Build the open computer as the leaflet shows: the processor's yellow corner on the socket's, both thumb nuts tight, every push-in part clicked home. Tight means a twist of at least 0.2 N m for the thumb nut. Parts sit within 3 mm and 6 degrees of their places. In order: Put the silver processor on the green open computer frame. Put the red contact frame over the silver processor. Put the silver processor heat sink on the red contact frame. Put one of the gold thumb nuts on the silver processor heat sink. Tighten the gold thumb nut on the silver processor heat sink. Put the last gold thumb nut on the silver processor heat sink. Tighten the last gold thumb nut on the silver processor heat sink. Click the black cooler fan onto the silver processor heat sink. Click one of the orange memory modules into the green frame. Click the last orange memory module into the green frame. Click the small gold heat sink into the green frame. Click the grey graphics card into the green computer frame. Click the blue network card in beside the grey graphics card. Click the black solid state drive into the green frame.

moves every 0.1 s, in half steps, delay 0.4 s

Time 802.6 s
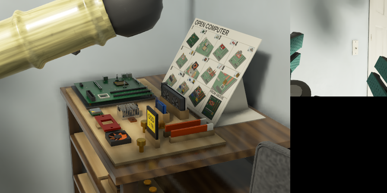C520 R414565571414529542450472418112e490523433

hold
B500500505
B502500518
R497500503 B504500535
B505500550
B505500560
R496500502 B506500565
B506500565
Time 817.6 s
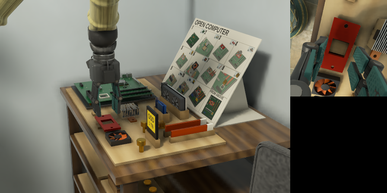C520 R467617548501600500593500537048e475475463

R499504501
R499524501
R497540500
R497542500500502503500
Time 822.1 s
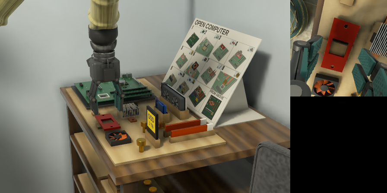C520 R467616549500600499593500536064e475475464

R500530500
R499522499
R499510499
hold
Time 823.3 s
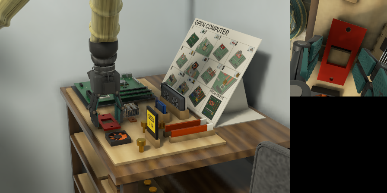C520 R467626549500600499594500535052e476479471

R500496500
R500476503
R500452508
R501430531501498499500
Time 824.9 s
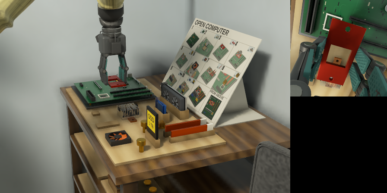C520 R470606596500600499593501536052e471486498

R505514579501498499500
R504518554
R504520531
R502514513
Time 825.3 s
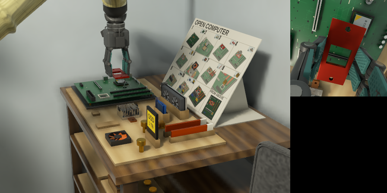C520 R472607619500600499593501536052e468494513

hold
hold
hold
R500500500
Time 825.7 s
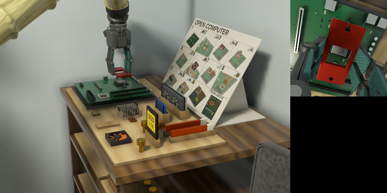C520 R472611632500600499593500537052e466503523

R501504499
R501508499
R500510500
R500512500501502499500
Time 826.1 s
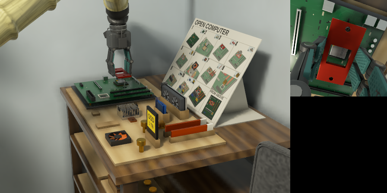C520 R473611632500600500593500537052e466503524

R500512500
R499510499
R499510499
R500510500
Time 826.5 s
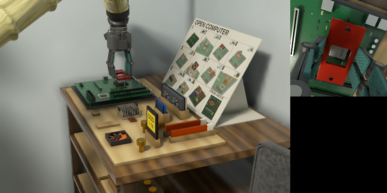C520 R473613632500600500593500537052e466504524

R500510500
R500510500
R499512499
R499512499
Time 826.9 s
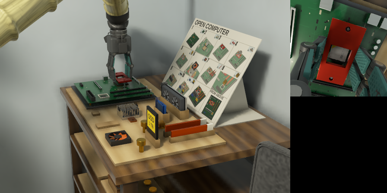C520 R473616632501600500593499536052e466505525

R500510500
R499510501
R499510501
R500506500
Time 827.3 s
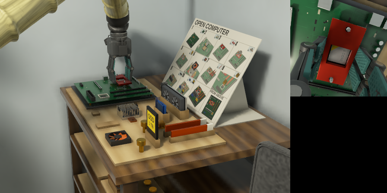C520 R473619632501600500593499536052e466506525

hold
hold
R500500500
hold
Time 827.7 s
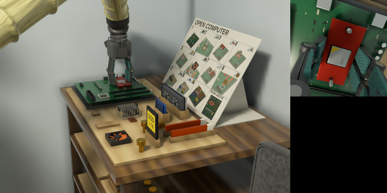C520 R473620632501600500593499536052e466507526

hold
hold
R500500500500500500527
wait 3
R500496497
R502484486
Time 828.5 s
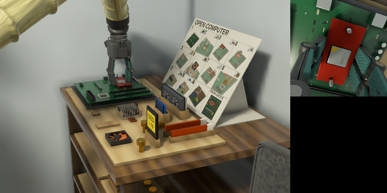C520 R473620632501600500593499536068e466507526

R503470467500498500500
R508468433
R514474403
R517482386e534452409
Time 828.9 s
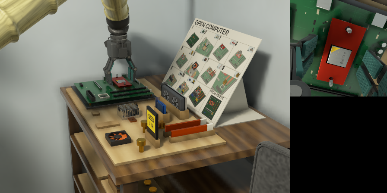C520 R473620631501600500593499536079e467506525

R518486382e534456403
R518490382
R517488384499500501500
R515488382
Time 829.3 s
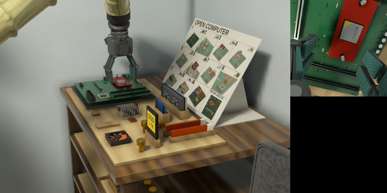C520 R475614615501600501593499537079e472495509

R517490386
R514494401e517482415
R511500419
R508512445
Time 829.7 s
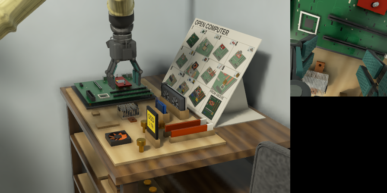C520 R479612590501600501593499537079e476485488

R505518469
R501514487
R498504496499500501500
hold
